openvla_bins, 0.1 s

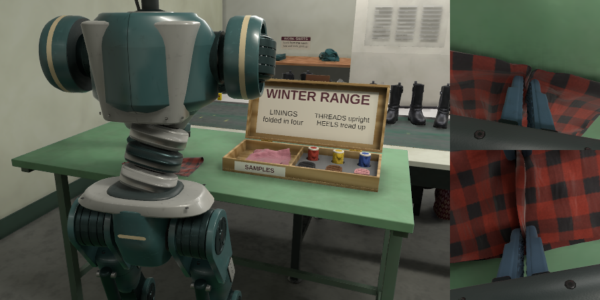R -238 50 1373, 14 77 62, 93 11 -35, 5. L -188 22 1460, -8 99 11, 92 11 -37, 7. Base. Camera 493, 0 -95 -31

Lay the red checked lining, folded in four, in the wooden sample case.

129 123 126 128 126 128 17 129 122 126 127 125 128 18 128 128 128
